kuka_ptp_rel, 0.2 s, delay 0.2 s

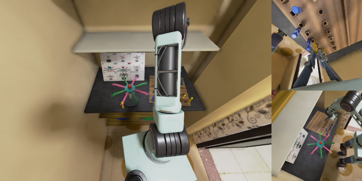R joints 8 42 -28 115 -12 29 104, 347 -321 109, -22 -34 -91, 84 -54 1, 12. Torso joints 424. Camera -7 118 752, 59 -13 -80, -22 -98 0

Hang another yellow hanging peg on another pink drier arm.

PTP_REL {A1 -1.51, A2 -4.32, A3 -0.44, A4 -0.29, A5 -0.68, A6 4.26, A7 -1.86}
GRIP(8.8)
